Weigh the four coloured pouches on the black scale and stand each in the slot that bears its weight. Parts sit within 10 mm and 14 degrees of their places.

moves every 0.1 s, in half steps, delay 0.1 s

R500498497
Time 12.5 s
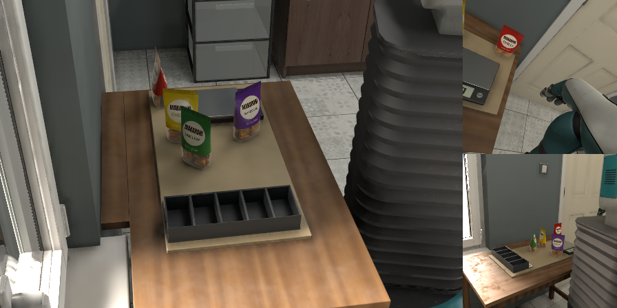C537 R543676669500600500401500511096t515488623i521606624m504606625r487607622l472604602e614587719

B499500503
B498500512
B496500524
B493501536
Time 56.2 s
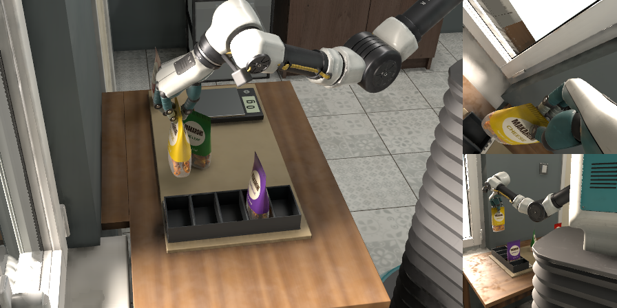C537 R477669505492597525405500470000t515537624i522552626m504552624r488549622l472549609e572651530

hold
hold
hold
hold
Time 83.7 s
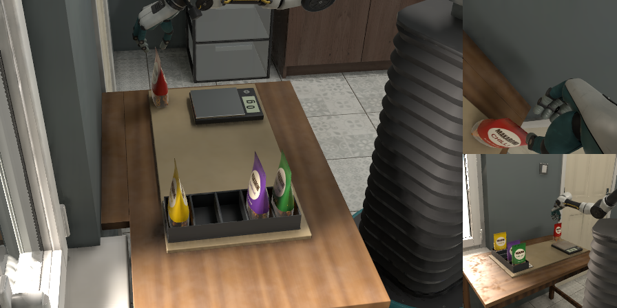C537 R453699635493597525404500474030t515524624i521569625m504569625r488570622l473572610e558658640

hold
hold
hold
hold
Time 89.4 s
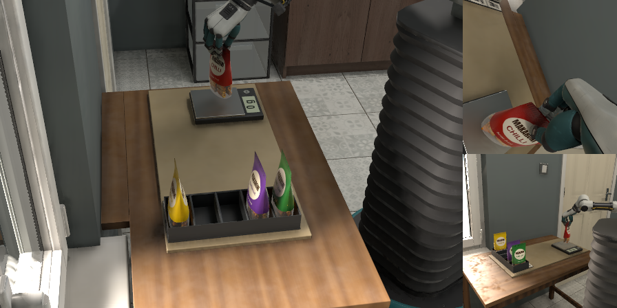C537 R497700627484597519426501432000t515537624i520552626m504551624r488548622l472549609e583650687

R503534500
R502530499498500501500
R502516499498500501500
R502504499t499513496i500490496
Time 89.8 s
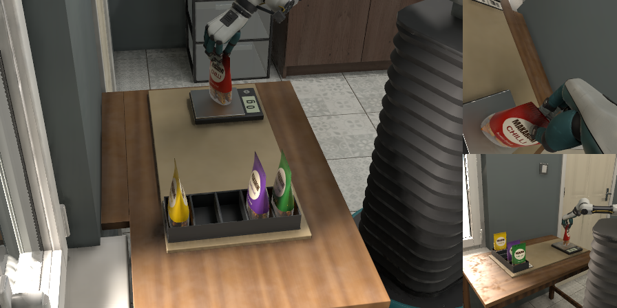C537 R497705628483597517426498432000t515537624i520552626m504551624r488548622l472549609e586655685

R502498499
hold
hold
Rt500507498i500495499r500499499
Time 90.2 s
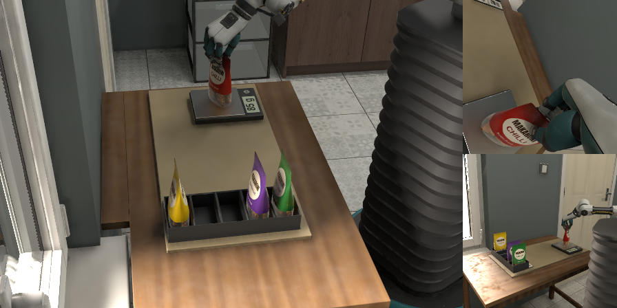C537 R497707627482597516426498432000t515536624i521552626m504551624r488549622l472549609e587656684

Rt500500499i499500500m500499500r500499500
Rt500498500i500502500m500502500r500502500l500502500
Rt500496500i500504500m500505500r500505500l500505500
Rt500490500i500514500m500512501r500516500l499511500
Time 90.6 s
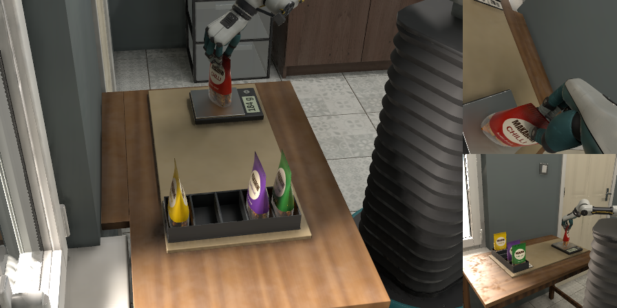C537 R497707627482597516426498432002t515535624i521553626m504551624r488549622l472549609e587656684

Rt500487500i500516499m500514501r500519501l500519500
Rt500494500i500511499m500511501r500513500l500515500
Rr500506499
Rl500504500
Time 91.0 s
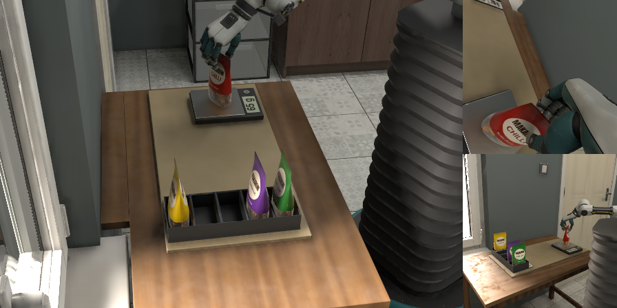C537 R497707627482597516426498432028t515524624i521568625m504565625r488567623l472567609e587656684

Ri500499500m500501500
hold
hold
hold
hold
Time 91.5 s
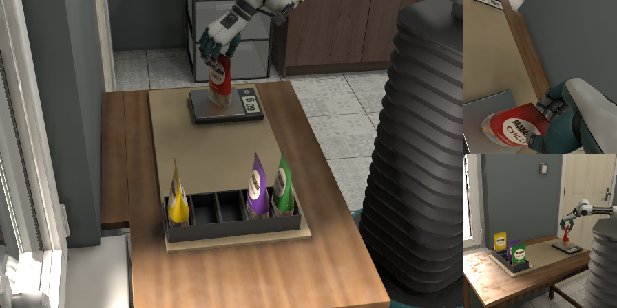C537 R497707627482597516426498432027t515525624i521568625m504568625r488569621l472571609e587656684

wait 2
R503498500504504499500t500505500i500495500m500496500r500495500l500495500
R504496502507508500500
Rt500505500i500495500m500496500l500494500
Rt500504500i500495500m500496500r500495500l501494500
R503498500500502500500t500504500i500495500m500496500l500494500
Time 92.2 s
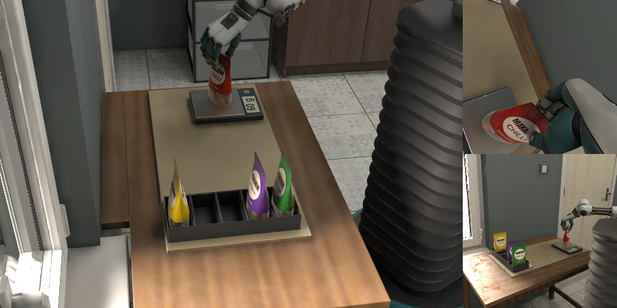C537 R497707628483597520424500435018t515530624i521563625m504564625r488564621l472566609e587658683

Rt500504500i500495500m500496500r500495500l500494500
Rt500504500i500495500m500496500r500495500l500494500
Rt500504500i500495500m500496500r500495500l500494500
Rt500505500i500494500m500495500r500495500l500495500
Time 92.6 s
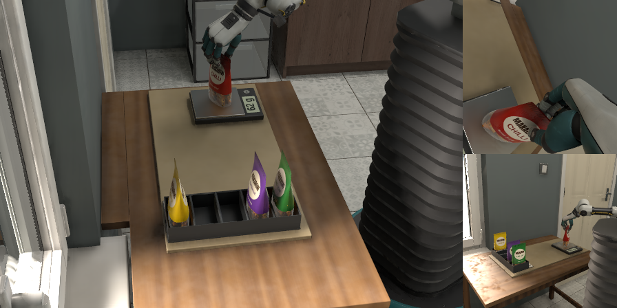C537 R497707628483597520423500436008t515535624i521557626m504559625r487558621l472558609e587658683

Rt500505500i500496500m500495500r500495500
Rt500500499i500500499m500495500r500496500
Rt500504499i499496499m501500500r500494500l500496500
Rt501510497i499493498m500500499r500499500
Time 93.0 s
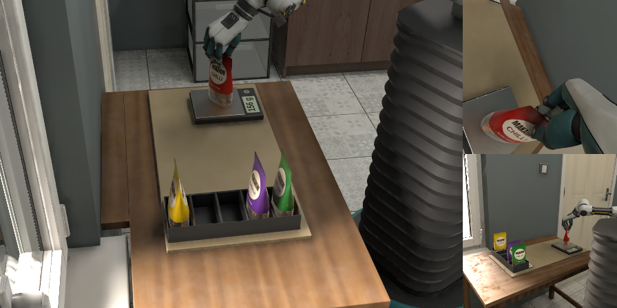C537 R497707628483597520423500436002t515536625i521554626m504553625r487553622l472553610e587658683

Rt501515495i499491497m500499498r500498499
Rt502517494i499490496r501497499
R499488496m500498499r501497499l501499499
R497470490500502500500t501515495
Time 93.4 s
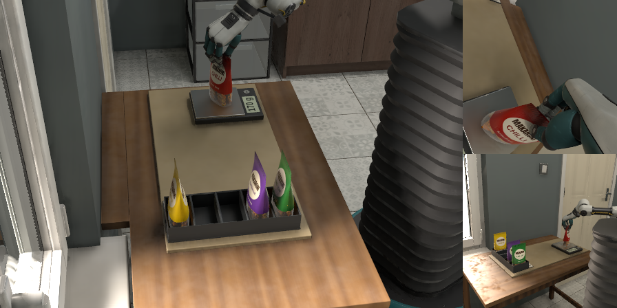C537 R497707628483597520423500436000t515538624i521553626m504553624r487551622l472550610e587658683

R490454473500506500500i500489496
R481446452500512500500
R471450429500518500500
R465458414500520500500
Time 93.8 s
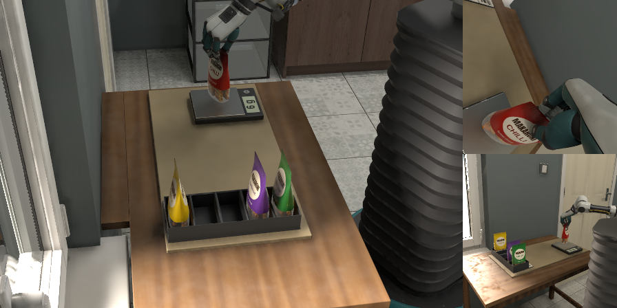C537 R495700624484597520421500439000t515538624i521554626m504552624r488550622l473549609e585661678

R463470405502522499500
R463476400503524500500
R465482396503526500500
R466486395501526502500
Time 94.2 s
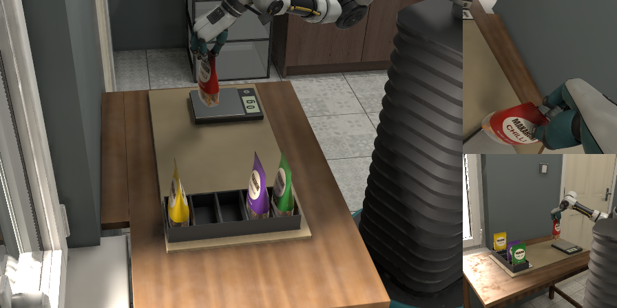C537 R488694607488597522413500451000t516538625i522553626m504552624r488550622l473549609e580675644

R469488396500526500500
R471490399500524500500
R475492411501520502500
R483494430501514502500
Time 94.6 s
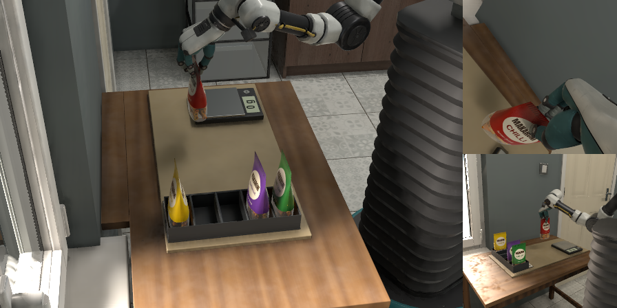C537 R482692589492597524406501465000t516538625i522553626m504552624r488550622l473549609e575672613

R490496457501510502500
R497496480
hold
hold
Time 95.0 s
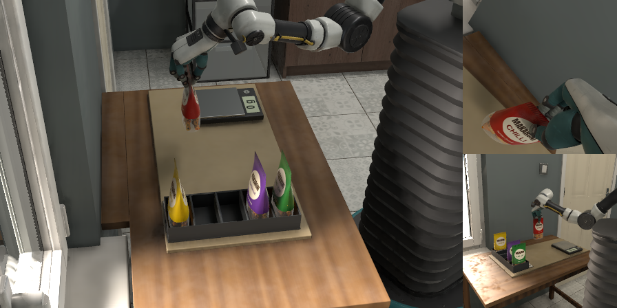C537 R479692576494597525403501475000t516538625i522553626m504552624r488550622l473549609e574668602

hold
hold
R503496500
R504496502
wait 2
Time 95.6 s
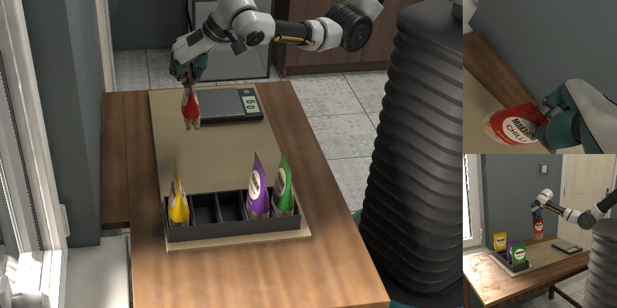C537 R479692576494597525403501474000t516538625i522553626m504552624r488550622l473549609e574668603

hold
hold
B503506500
B508516500
B514528500
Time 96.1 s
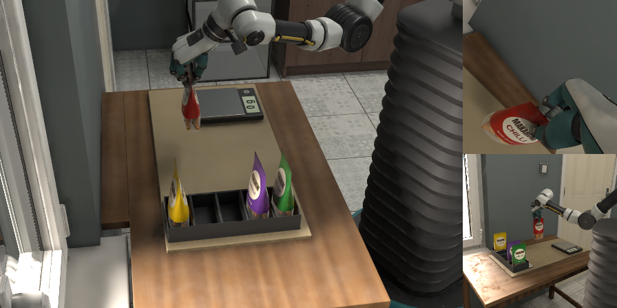C537 R479692576494597525403501474000t516538625i522553626m504552624r488550622l473549609e574668602

B519539500
B523548500
B526555500
B528558500
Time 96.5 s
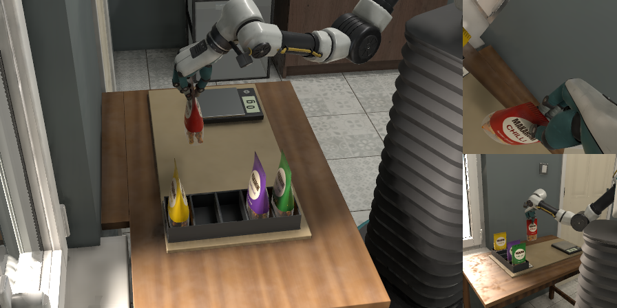C537 R482692559494597525403501474000t516538625i522553626m504552624r488550622l473549609e577668585

B529559500
B529559500
B527555500
B524549500
